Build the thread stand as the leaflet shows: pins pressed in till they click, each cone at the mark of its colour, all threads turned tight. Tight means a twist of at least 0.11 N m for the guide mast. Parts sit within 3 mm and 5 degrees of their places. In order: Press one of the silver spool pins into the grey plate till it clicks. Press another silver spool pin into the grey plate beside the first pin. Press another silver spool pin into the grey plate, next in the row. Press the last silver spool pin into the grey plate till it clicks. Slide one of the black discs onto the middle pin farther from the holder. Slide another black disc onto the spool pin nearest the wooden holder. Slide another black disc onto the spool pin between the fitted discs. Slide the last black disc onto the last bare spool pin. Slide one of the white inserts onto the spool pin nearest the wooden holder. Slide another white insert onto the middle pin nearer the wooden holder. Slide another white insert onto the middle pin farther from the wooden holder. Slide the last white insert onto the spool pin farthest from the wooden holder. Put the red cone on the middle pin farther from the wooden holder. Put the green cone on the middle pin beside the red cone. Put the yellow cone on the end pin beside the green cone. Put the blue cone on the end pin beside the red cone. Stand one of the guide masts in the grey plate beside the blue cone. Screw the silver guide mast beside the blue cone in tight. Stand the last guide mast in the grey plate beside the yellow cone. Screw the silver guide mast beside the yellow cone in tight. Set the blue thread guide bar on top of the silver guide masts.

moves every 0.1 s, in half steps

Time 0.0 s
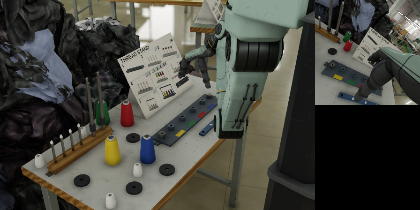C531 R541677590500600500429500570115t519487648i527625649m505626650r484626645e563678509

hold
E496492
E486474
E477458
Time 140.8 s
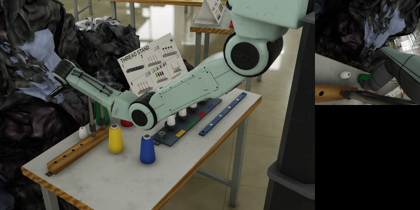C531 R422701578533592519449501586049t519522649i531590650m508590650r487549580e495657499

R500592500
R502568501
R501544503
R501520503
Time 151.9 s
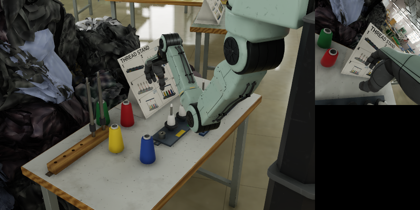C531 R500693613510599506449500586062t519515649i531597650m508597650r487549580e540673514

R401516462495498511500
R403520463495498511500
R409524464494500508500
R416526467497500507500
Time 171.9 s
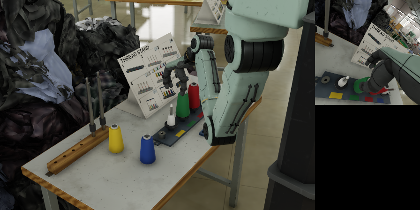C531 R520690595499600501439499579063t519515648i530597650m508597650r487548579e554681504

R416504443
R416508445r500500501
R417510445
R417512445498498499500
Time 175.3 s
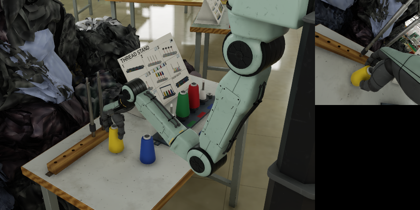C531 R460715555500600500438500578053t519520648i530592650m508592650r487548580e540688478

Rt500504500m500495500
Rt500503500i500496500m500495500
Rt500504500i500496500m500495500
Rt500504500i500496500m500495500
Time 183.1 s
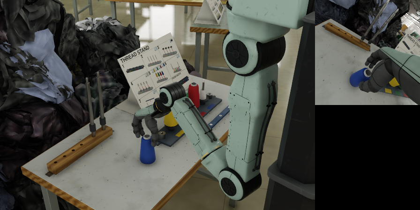C531 R492711537500600499438501578062t520515649i531596650m509597650r487548580e562692456

R502526501
R500516500
R500506500
hold
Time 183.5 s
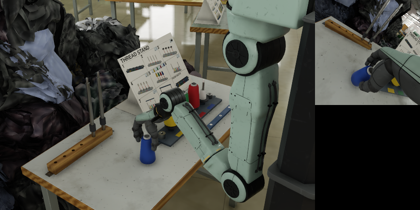C531 R492716537500600500438500578062t520515649i531596650m509597650r487548580e563691454

R500500500
hold
Rt500502500i500498500m499498500
Rt500505500i500495500m499495500
Rt500505500m500495500
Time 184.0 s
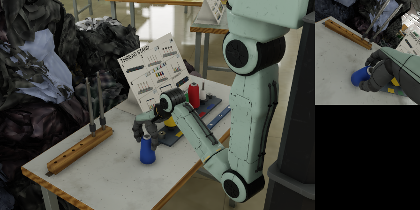C531 R492716537500600500438500578056t520518649i531593650m508594650r487548580e563691454

Rt500505500i500495500m500495500
Rt500504500i500496500m500495500
Rt500504500i500496500m500495500
Rt500504500i500496500m500495500
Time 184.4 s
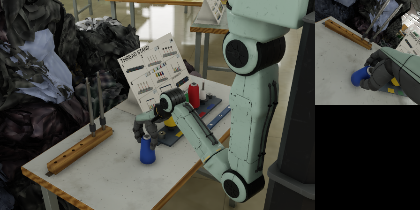C531 R492716537500600500438500578045t520523649i531588650m508587650r487548580e563691454

Rt500504500i500496500m500495500
Rt500499500i500496500m500499500
Rt500501499i500501500m500499499
Rt500507499i500499500m500496499r500500499
Rt501514498i499496499m500494498r500500496
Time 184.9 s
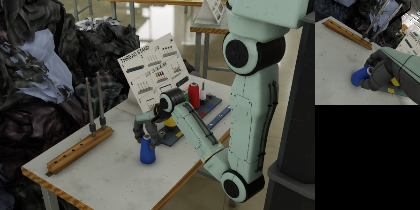C531 R492716537500600500438500578043t520524648i531586650m508586650r487548580e563691454

R500496500t501516498i499493499m500492498
R500484500r500500496
R499466502t500515497i499492499m500491498r500500497
R498444513r500500497
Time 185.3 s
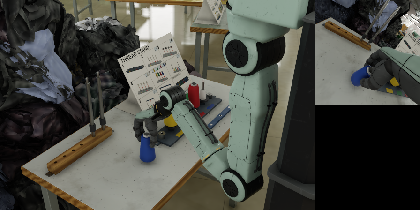C531 R492712537500600500438500578041t520526649i531585650m508585650r487548574e562691455

R497424525500502500500r500500497
R495418544t501515497r500501497
R495420562500502500500
R498428574500502500500r500501497
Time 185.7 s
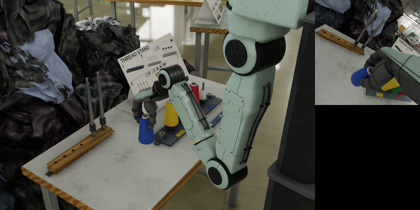C531 R491695546499600500439500579040t520526649i531585650m508585650r487549571e552691469

R503434583498504499500
R507442588
R512448592501504498500r500502499
R518454593
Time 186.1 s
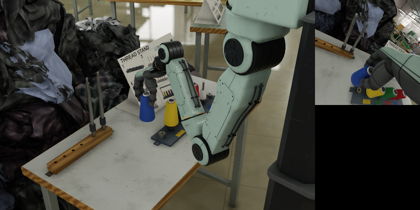C531 R493682565500600499441501581040t520526649i531585650m508585650r487550568e543685490

R522458594502504501500
R529464593502504501500
R535468594502504501500
R541472592500504500500
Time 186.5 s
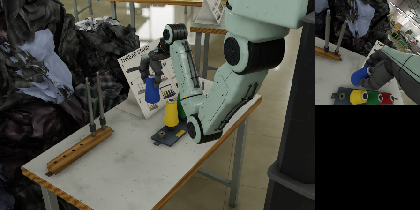C531 R499674586500600499443501582040t520526649i531585650m508585650r487551568e541677508

R546474590501504498500
R552478587503506499500
R558482583
R564486581502504501500
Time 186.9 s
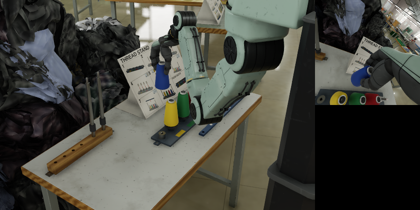C531 R510670606500600499445501584040t520526649i531585650m508585650r487551568e545669521

R570490577502504501500
R574494573503504499500
R578496570503504499500
R583500563502504501500
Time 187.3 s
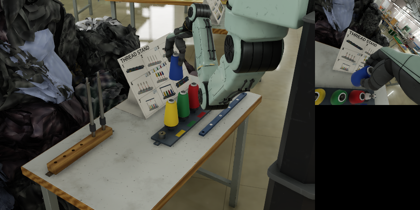C531 R526668622500600499447501585040t520526649i531585650m508585650r487551568e553661531

R587504559502504501500
R588510553503504499500
R591516547503504499500
R584526537
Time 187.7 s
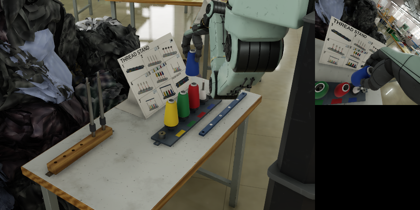C531 R546670634500600499450501586040t520526649i531585650m508585650r487551568e563655537

R575532529
R550534517503502499500
R525528507
R506516501
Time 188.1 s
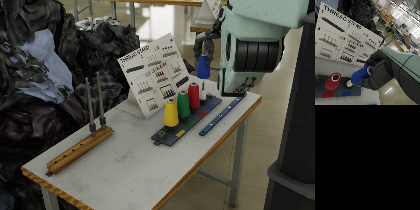C531 R557677639500600499451501587040t520526649i531585650m508585650r487551568e568654537

R501506498
hold
hold
R500508500
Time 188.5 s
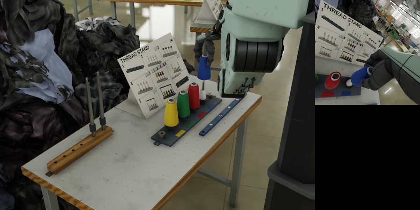C531 R558678639500600500451500587040t520526649i531585650m508585650r487551568e568654537

R498518499501500503500
R499526497
R501532498
R500548500
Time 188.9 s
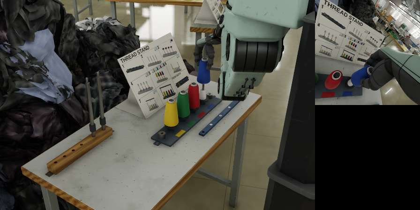C531 R558683639499600500451500587040t520526649i531585650m508585650r487551568e568657535

R500564500
R500572500
R500568500
R499552497
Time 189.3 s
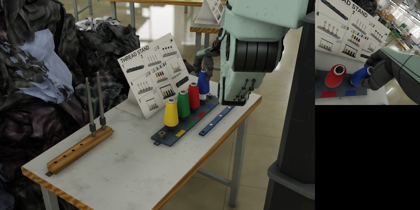C531 R558698639499600500451500587040t520526649i531585650m508585650r487551568e568660532

R499534497
R500520500
R500514500
R500506500
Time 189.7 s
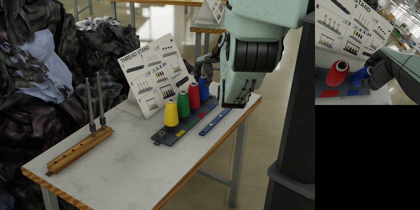C531 R558704639499600500451499587040t520526649i530585650m508585650r487551568e568661531

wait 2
R500502500t501508499i500496499m500495499
Rt501500500i500499500m500499500
R500500500t500499500i500501500m500501500
R500498500
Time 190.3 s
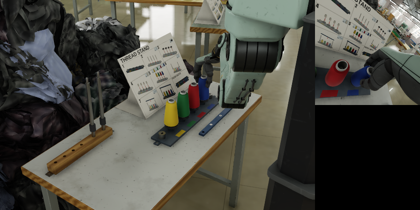C531 R558704639499600500451499587044t520524649i531586650m508586651r487551568e568661531

R500496500t499500500i500501500m500501500
R500492500t500499500i500501500m500501500
Rt500495500i500505500m500506500r500500501
Rt500493500i500508500m500509500r500498505
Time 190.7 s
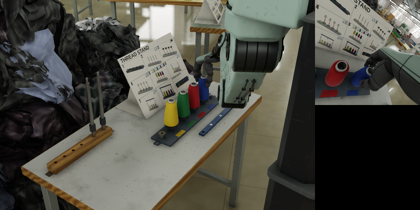C531 R558703639499600500451499587050t520521649i531590650m508590651r487551569e568661531

Rt500492500i500509500m500509500r500499506
Rt500496500m500505499r500499507
Rr500499506
Rr500498505
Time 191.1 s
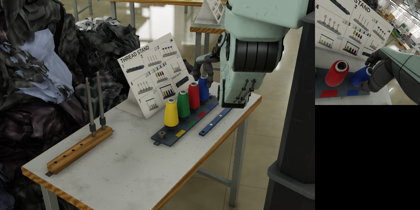C531 R558703639499600500451499587063t519515649i531597650m508597650r487549577e568661531

R501490498r500499503e498492499
R500476500e498478499
R500460500e500466500
R498450499e499460502
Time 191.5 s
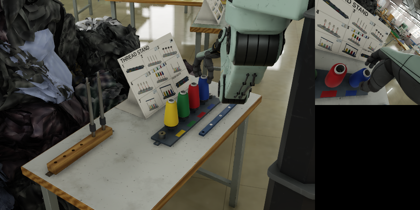C531 R558698639499600500451499587063t519515649i531597650m508597650r487548579e568657531

R498454499e500460500
R500460500e500460500
R500464500e500462500
R500462500e500462500
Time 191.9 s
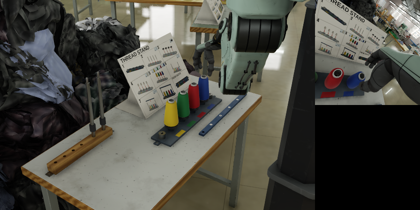C531 R558688639499600500451499587063t519515649i531597650m508597650r487548579e568648531

R501464498e498462499
R501464498e499462497
R500472500e499462497
R500486500e499476497
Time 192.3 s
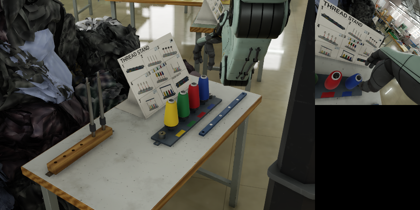C531 R558681639499600500451499587063t519515649i531597650m508597650r487548579e568640531

hold
hold
hold
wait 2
Rt500497500i499504500m499495499
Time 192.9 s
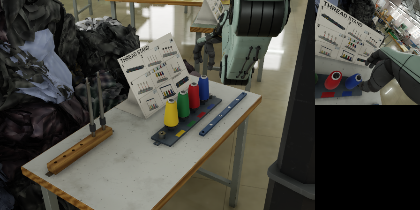C531 R558681639499600500451499587063t519515649i531597650m508597650r487548579e568639531

Rt500489501i496513501m498476488
Rt500480501i494519501m499460466
Rt500478499i491522498m500464454
Rt500483497m502482457
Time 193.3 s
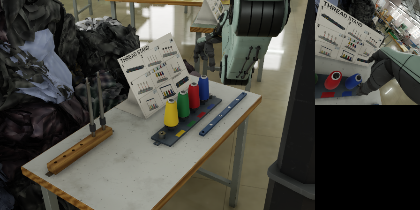C531 R558681639499600500451499587073t519496650i524618651m507557616r487548579e568639531

Ri495507498m501496476
Rm500499489
Rm500500496
hold
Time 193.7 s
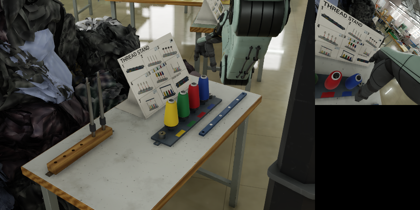C531 R558681639499600500451499587082t519487647i519624649m508553590r487548579e568639531

hold
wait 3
R486496493t500506501i500499500
R470492484t500510501i500495501
R448488473t500512501i500493501
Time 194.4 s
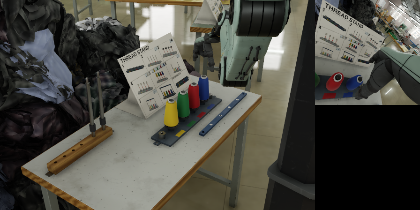C531 R555680637499600500451499587074t519493648i520618650m508553590r487548579e566640529

R430484465t500511500i500494499
R417482456t500510500i500496498
R412480452t500510500i500497498
R410480451500498500500t500511500i500495499
